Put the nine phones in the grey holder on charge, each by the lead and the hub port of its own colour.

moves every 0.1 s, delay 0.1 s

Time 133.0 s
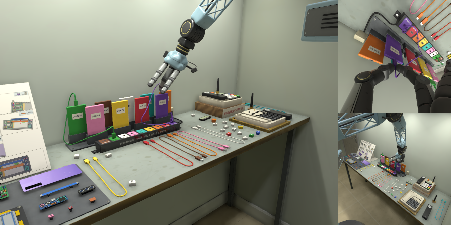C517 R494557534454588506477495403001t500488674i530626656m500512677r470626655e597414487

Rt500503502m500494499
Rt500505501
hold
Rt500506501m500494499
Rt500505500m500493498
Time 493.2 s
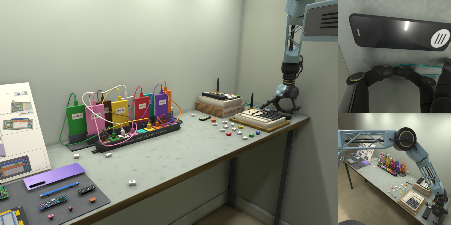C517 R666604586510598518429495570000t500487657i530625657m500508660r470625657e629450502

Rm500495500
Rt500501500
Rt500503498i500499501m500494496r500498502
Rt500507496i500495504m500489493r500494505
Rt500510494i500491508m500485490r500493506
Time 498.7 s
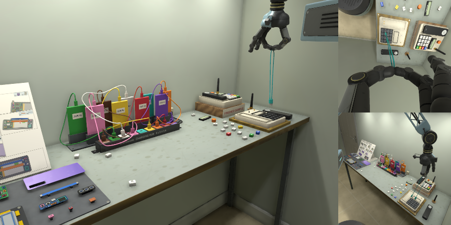C517 R623515554508598516429494571000t500489658i530595676m500507661r470594676e596372459

R455500465497501502500t500507496i500499500m500488493
R454501465497502502500t500506496m500490493
R454502466497502502500t500505497m500491495e478493476
R453502467497501502500m500492495e478495476
R452502468497501502500
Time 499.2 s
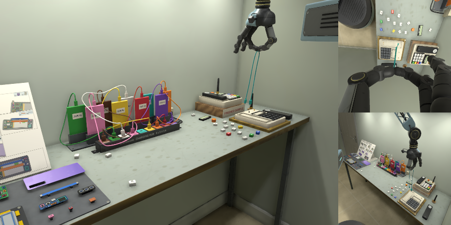C517 R599515535505599512432494573000t500489658i530593676m500507661r470594676e585366445

R452503469497502502500i500501500
R452503470497502502500
R451505471497501502500
R450505472498501502500e481501481
R450506473498501502500e479503481
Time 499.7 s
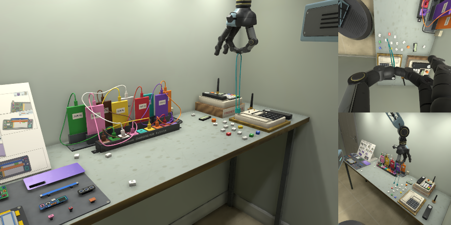C517 R576517521502600508433496575000t500489658i530595676m500507661r470594676e576365434

R450506474498501502500m500491495e480505483
R450507475497501502500m500492495e481506484
R449508476498501502500e480507485
R449508476498501502500e480508485
R448509476499501502500m500491494e479510484
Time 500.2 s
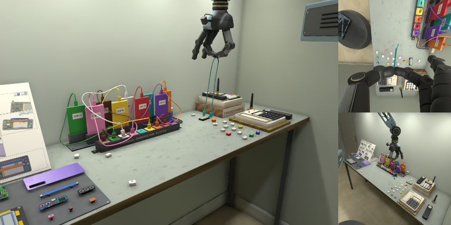C517 R547521506499600504435496576000t500489658i530595676m500507661r470594676e565367424

R449510476m500492495e478512484
R449511477499500501500e478513484
R449512477e477516485
R449515479m500490494e476518485
R450518479m500492495e475520486
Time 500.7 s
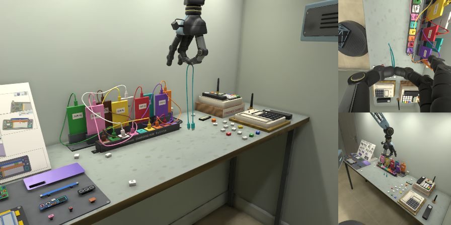C517 R523526494498600503436497577000t500489658i530595676m500507661r470594676e553374416

R451521479e476522487
R454524477e477524487
R460528475m500490494e478524487
R468533472t500507496m500489493r500501500
R485538469m500488492
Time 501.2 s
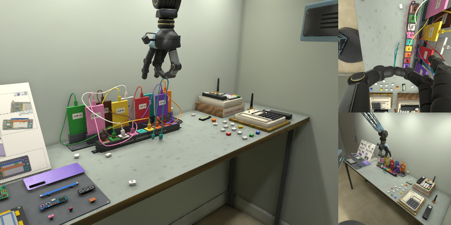C517 R496540481499600503436497577000t500489658i530595676m500507661r470594676e539387408

R504540467t500508495m500486491
R519540466t500509494m500485490
R526538466m500484489r500499500
R528538467t500509495m500486491e498506504
R528538467t500508495m500487491e498508508
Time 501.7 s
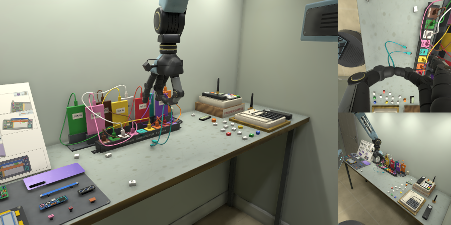C517 R501560464498600503436496577000t500489658i530595676m500507661r470594676e535393406

R528539468t500507496m500488493
R527540470t500506496i500499500m500490493
R525542471500500500500t500507496m500488493
R524543472t500508495m500487491
R522542474t500509495i500501500m500485491
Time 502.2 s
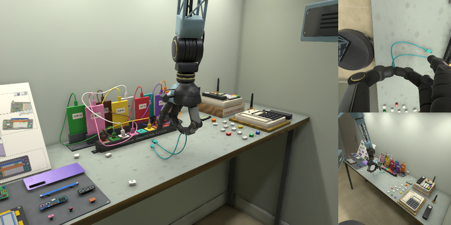C517 R514580449498600503436496577000t500489658i530594676m500507661r470594676e534400415

R520541477t500509494m500484489
R515536482
R510530487
R505517494
R502506499t500507496i500499500m500488493
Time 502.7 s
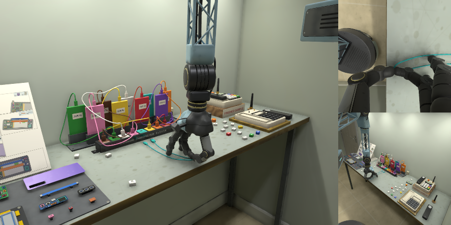C517 R523601438498600503436496577000t500489658i530595676m500507661r470594676e535415434

Rt500506496m500490493
Rt500505497m500491495r500499500
Rt500506496m500489493
Ri500500501r500501500
Rt500502497i500508496m500495495r500510496
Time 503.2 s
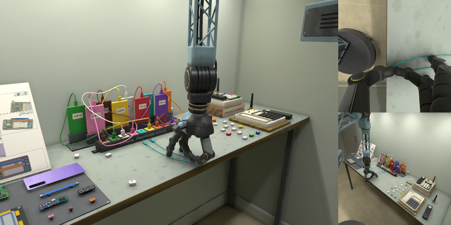C517 R523601438497600503436496577000t500489658i530595676m500507661r470594676e536416437

Rt500495499i500517491m500506498r500522488
Rt500490501i500522487m500512499r500522486
Rt500490501i500519487m500512500r500519486
Rt500494500i500513490r500512490
Ri500508493
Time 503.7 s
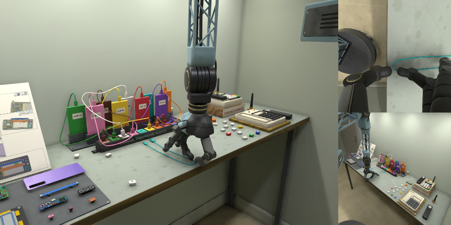C517 R523601438497600503436496577011t500481658i530617664m500516660r470618663e536416436

hold
hold
Ri500503498
hold
Ri500502498
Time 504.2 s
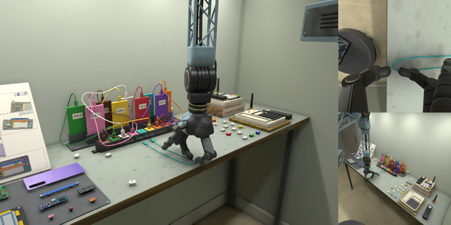C517 R523601438498600503436496577017t500479657i530623659m500519660r470624657e536416436

R500499500
R500498500
R501496500
R501489500
R501482500
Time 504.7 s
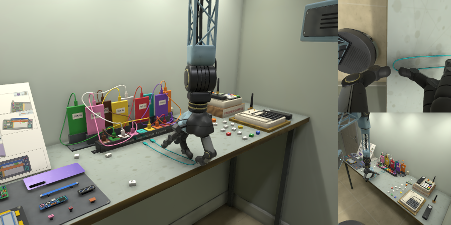C517 R523601438498600503436496577017t500479658i530625656m500519660r470624657e536416436

R500475499
R500475499
R500484499
R501494500
hold
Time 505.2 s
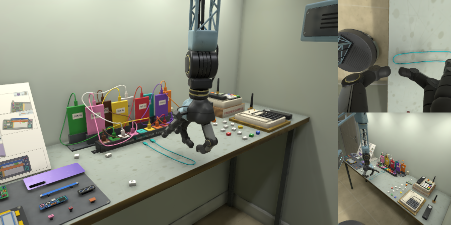C517 R523590438497600503436496577017t500479658i530625657m500519660r470624657e537405430

hold
hold
hold
hold
R501501500
hold
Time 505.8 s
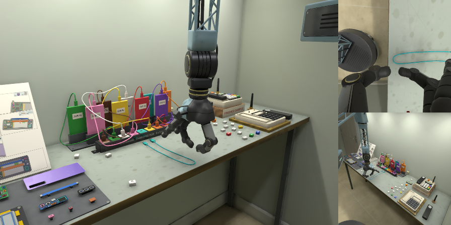C517 R523590438498600503436496577017t500479658i530625657m500519660r470624657e537405430

R500500500
hold
hold
R495499507
R486498519
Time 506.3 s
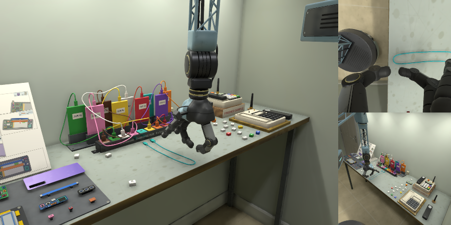C517 R523590438498600503436496577017t500479658i530625657m500519660r470624657e537405430

R475497532500498500500
R468496541500494499500
R466495543501482499500e485512479
R469495540502467499500e493511495
R474495535503457500500e501507511
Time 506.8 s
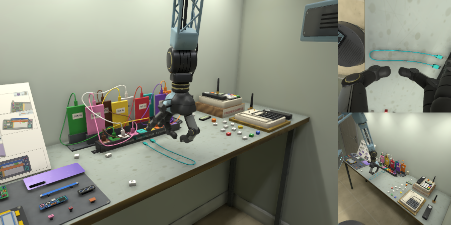C517 R509588456498600503423497564017t500479658i530625657m500519660r470624657e531409420

R477495532504454501500e507504521
R479496528504453501500
R480497526505453502500
R480497527505453503500
R480497527506453503500
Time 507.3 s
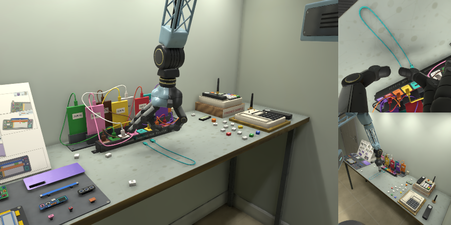C517 R498587470495600506400495492017t500479658i530625657m500519660r470624657e534412430

R479499528506455503500
R477502529506458503500
R481510525505470503500
R489521516503486502500
R496521506
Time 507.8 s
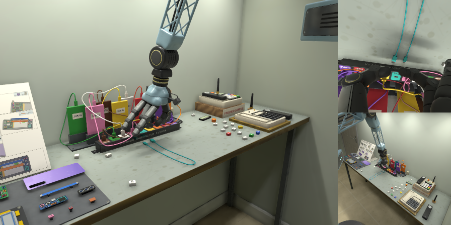C517 R487588485485599508434496425017t500479658i530625657m500519660r470624657e542417447

R498511501
hold
hold
hold
R500501499t500499500
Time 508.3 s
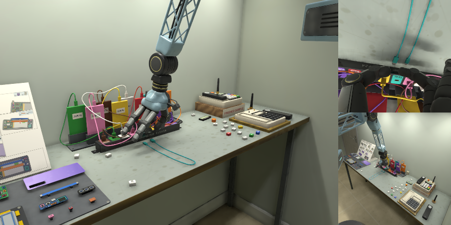C517 R485593486484598508436496424017t500479658i530625657m500519660r470624657e542423449

R501507498t500498500m500502500
R501514496
R501518496500499500500
R500516498
R501513499
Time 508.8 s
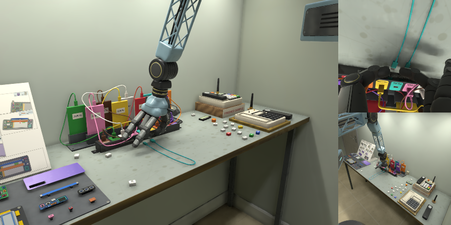C517 R486598485484598508436496423021t500477658i530625657m500521660r470624657e540426449

R501511499
R500509500
R500507500
hold
hold
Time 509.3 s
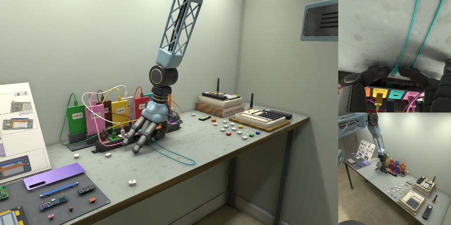C517 R486604485484598508436496423020t500477657i530625657m500521659r470624657e540431450

Rm500501501
R500501500t500499501
R500502500
R500504500
hold
hold
Rt500498502m500502502
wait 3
Rm500503502
hold
Rt500497503
Rt500498502m500502501
Rt500503501m500497501
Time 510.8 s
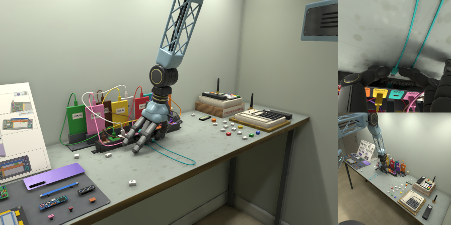C517 R486604485484598508436496423020t500477657i530625657m500521660r470624657e540432450

Rt500504501m500496501
Rm500495500
Rt500503501m500495500
Rt500503501m500495500
Rt500499500i500499501m500499499
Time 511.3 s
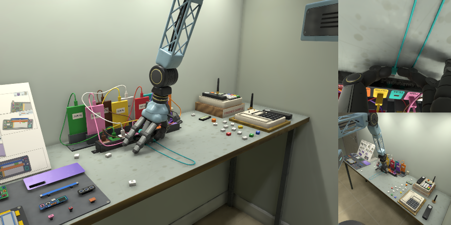C517 R486604485484598508436496423012t500481657i530625657m500516660r470624657e540432450

Rt500502499i500495504m500494497r500497503
Rt500505497i500493506m500489494r500494505
Rt500507497i500493506m500488493r500493506
Rt500508497i500492506m500488494r500492506
R501501499i500492506r500492506
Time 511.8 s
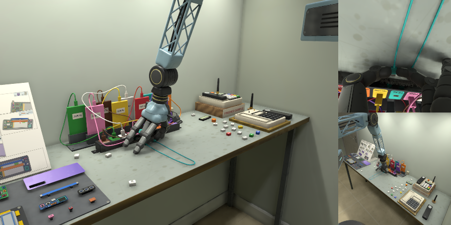C517 R485604485484598508436496423009t500481656i530620661m500513658r470619662e539432450

R501498499t500508497r500492506
R501490500500501500500i500492506m500488495r500492505
R501480500500502501500t500508496i500492506r500492505
R498466504498506503500t500507497i500492505m500490495r500492505e509472500
R495456508496510504500t500504498i500492505m500494497r500492505e516466505
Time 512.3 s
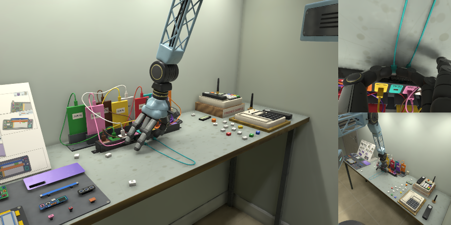C517 R486599484483598508435494425008t500482657i530611668m500513660r470606670e541428450

R487470517495511505500i500492505r500492504e515484512
R480496523496508504500t500505497i500492505m500492496r500493503e507512515
R485517517497505502500t500506497i500494503m500491496r500495502e501525512
R495520505t500506498r500496502e499520507
R500518500t500507497m500489494r500494503e493515497
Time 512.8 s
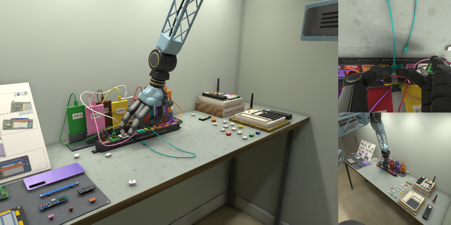C517 R479590491477597504427485434007t500482657i530600675m500513660r470601673e547424456

R498514499t500508496i500497501m500488493r500493504e486510488
Rt500509496m500487493r500493504e481508482
R497510498i500497501r500493504
Rr500494503
Rt500506496i500504498m500490494r500497502
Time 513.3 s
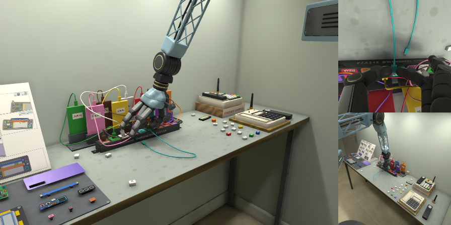C517 R480593491471596502428480434007t500482659i530595676m500513660r470604671e551426462

R498509499t500500498i500516491m500499498r500505497
Rt500495500i500522487m500507500r500512493
R498508499t500494500i500516490m500510500r500513492
Rt500494500i500514490r500512492
Ri500510492r500511492
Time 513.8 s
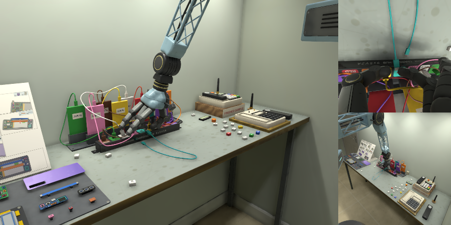C517 R481593492473596503427481434018t500478658i530615664m500519660r470611667e551427462

Rm500501500r500512491
Rr500513490
Rr500515488
Rr500516487
Rr500519482
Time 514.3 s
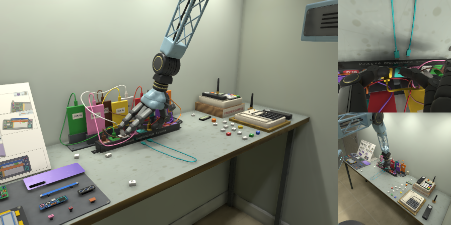C517 R481594492474597503426482435023t500475658i530624657m500522660r470616664e550427460

R494502496r500520481
R494497496r500519481
R494491496t500501500r500517483
R495484495505501499500r500519481
R502479494511501501500r500509489
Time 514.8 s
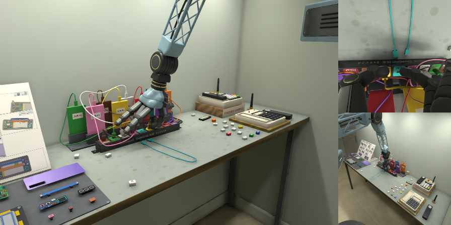C517 R480592491476597504426484435023t500476658i530624657m500522660r470633649e548426458

R507480491513501503500r500496504
R509484490511501503500r500491510
R508492494507501502500
R504497498r500497503
R501500499501500500500r500497502
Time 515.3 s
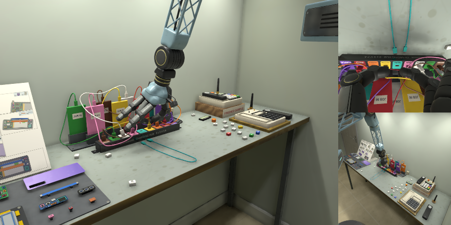C517 R482584488471594521425492434023t500476658i530624657m500522660r470627655e543414446

hold
Rt500499505i500502498m500496501r500501499
Rt500504505r500501499
Rm500496501
Rt500504502m500496501r500501500
